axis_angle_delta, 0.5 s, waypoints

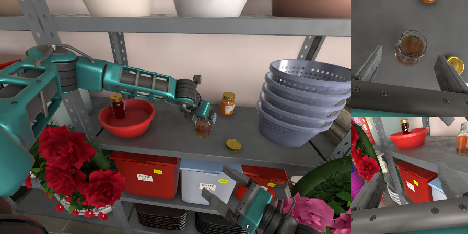R 401 83 959, 23 97 -1, 97 -23 1, 94. L 600 227 1014, 67 -1 -74, -1 -100 0, 94. Camera 116 46 1355, 71 43 -56, 52 -85 0

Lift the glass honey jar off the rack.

right position: 0.0 0.0 0.0
left position: 4.3 -0.3 -5.3; rotation: -0.01 0.01 1.00 3.5
